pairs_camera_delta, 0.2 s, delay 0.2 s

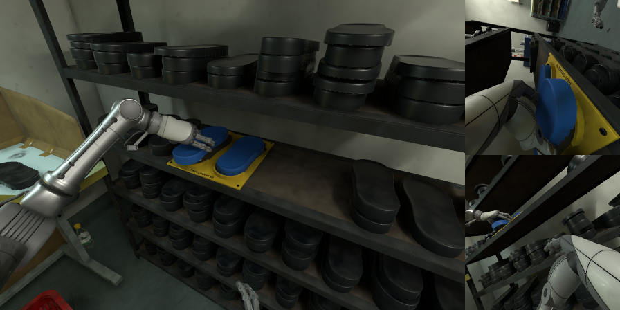R -23 415 567, -68 -20 71, 60 -70 39, 104, tips 7 -22 127, 25 123 129, 6 124 129, -12 124 125. L -122 -35 720, 34 23 91, -92 -12 37, 85, tips 10 0 135, 27 -100 137, 8 -103 137, -12 -47 60. Base. Head 0 32. Camera 1279, 0 -84 -54

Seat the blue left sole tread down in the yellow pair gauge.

R: position x=+0 y=+0 z=+0 rotation rx=+0.0 ry=+0.0 rz=+0.0 thumb thumb_x=+0 thumb_y=-1 thumb_z=+0 middle middle_x=+0 middle_y=+0 middle_z=+0 | L: position x=+20 y=-19 z=+32 rotation rx=+0.6 ry=-0.4 rz=-0.3 grip=-15 thumb thumb_x=-4 thumb_y=-37 thumb_z=-1 index index_x=-1 index_y=+18 index_z=+1 middle middle_x=-2 middle_y=+24 middle_z=-2 ring ring_x=+0 ring_y=+1 ring_z=+0
